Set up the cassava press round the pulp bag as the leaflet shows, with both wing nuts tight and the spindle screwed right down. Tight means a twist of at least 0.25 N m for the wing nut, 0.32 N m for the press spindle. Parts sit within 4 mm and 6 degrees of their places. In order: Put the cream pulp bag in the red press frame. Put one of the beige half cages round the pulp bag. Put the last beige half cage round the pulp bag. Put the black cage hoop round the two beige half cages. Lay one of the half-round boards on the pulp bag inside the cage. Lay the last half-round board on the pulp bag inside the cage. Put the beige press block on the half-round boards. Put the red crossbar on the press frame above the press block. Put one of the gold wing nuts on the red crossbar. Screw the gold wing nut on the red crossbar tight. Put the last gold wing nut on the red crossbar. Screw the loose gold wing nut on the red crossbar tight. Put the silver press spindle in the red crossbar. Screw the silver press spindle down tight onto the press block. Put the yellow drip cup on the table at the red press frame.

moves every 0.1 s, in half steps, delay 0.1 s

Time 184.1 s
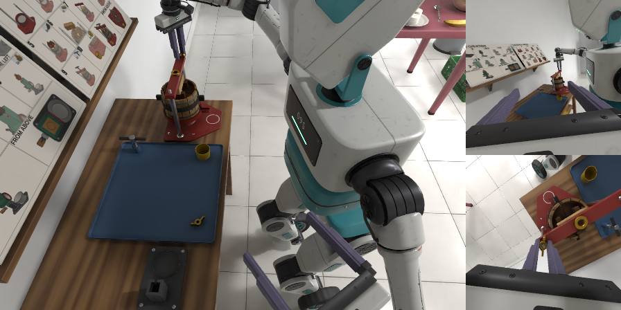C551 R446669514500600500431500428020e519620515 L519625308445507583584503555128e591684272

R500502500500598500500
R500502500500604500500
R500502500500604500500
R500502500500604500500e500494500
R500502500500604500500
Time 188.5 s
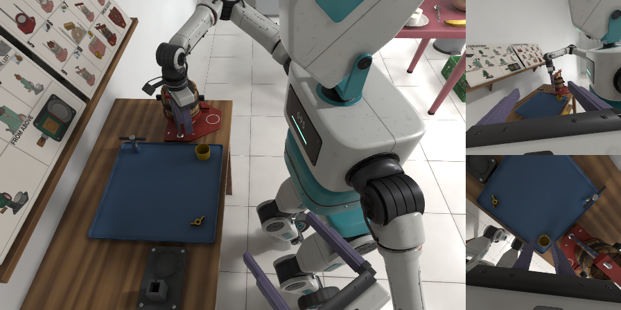C551 R459680424501600501449499586042e492607490 L519625308445507583584503555128e591683272

R514566393
R514568395497498501500
R516568396497496501500
R516568394
R514568393497496501500e473532396
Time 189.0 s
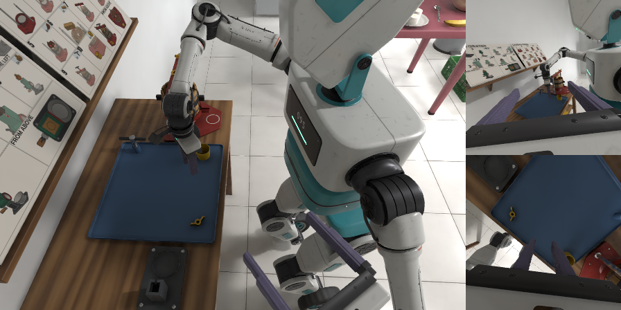C551 R464698396500600501446499584042e479610466 L519625308445507583584503555128e591683272

R513566397e482536397
R513560405497498501500e490538404
R513552418497498501500e497536421
R508540439e501530441
R504526461497498501500e502520463
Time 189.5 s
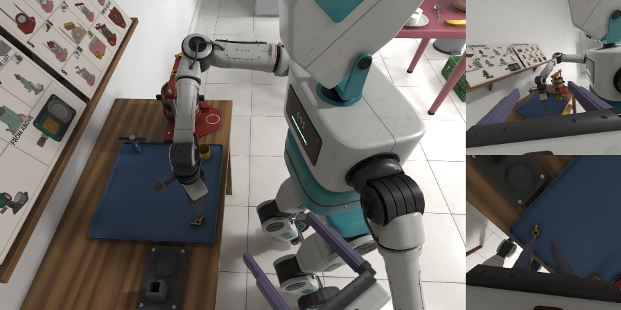C551 R468715370500600501444499583042e474620439 L519625308445507583584503555128e591683272

R502512482e501508484
hold
R499500497498500499500
hold
hold
